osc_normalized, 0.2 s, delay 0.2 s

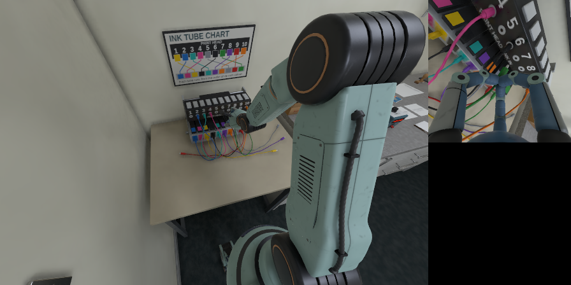R 587 -45 1025, 78 0 -62, 30 -87 38, 1, tips 0 -9 132, 5 3 130, -8 6 133. Base. Head -14 52. Camera 43 191 1556, 60 -15 -78, -25 -97 0

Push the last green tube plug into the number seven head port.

[0.061, -0.007, -0.016, 0.000, 0.000, 0.000, 1.00, 0.000, -0.003, 0.008, 0.005, 0.002, 0.008, -0.006, 0.001, 0.008, 0.000, 0.000, 0.000, 0.000, 0.000]
